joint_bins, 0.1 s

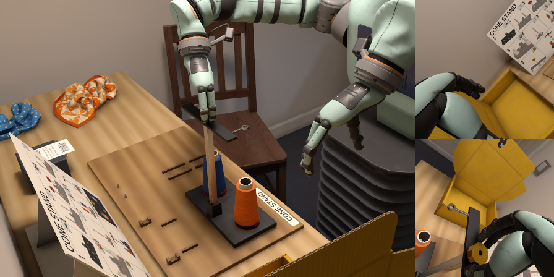R joints 95 49 -62 84 125 -78 11, 553 -41 302, 0 0 -100, 39 92 0, 33, tips 13 17 104, 20 61 105, 6 62 105. L joints 89 84 -51 113 113 -101 83, 500 269 360, 0 0 -100, -100 0 0, 81, tips 13 10 103, 18 -89 104, 3 -90 105. Torso joints 240. Base. Camera 892 671 747, -36 -76 -54, -88 46 -6

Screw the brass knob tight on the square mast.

129 114 134 101 157 95 90 84 128 130 128 128 126 128 128 126 128 128 128 128 128 128 128 128 255 128 128 128 128 128 128 128 128 128 128 128 128 128
